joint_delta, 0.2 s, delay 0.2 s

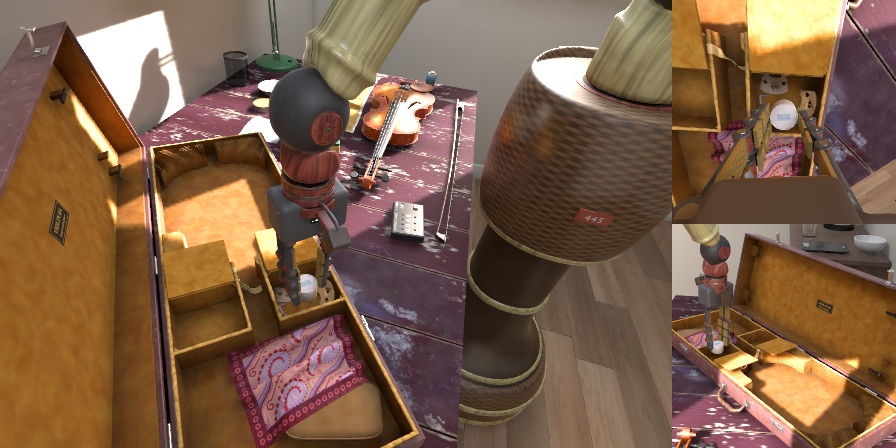R joints 44 47 21 76 0 35 89, 514 -462 84, 0 0 -100, -73 68 0, 37. Torso joints 332. Camera 836 -340 525, -71 -18 -68, -30 95 6

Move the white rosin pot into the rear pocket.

R512575436379498616345492
